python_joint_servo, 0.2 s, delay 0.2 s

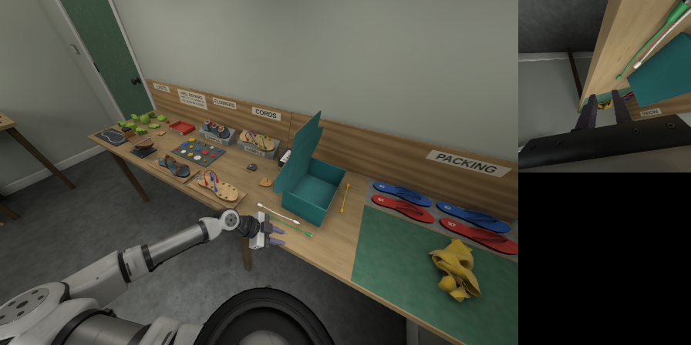R joints -90 85 112 135 66 40 70, 555 -54 78, 11 -78 -61, 99 2 16, 27. Torso joints 665. Base. Camera 253 5 663, 74 5 -67, 6 -100 0
arm.servo_j([-1.575, 1.487, 1.961, 2.359, 1.156, 0.694, 1.224])
arm.gripper.move(0.027)
torso.move(0.665)
base.move(0.000, 0.000, 0.000)

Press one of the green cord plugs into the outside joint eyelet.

arm.servo_j([-1.244, 1.443, 1.949, 2.235, 1.152, 0.569, 0.936])
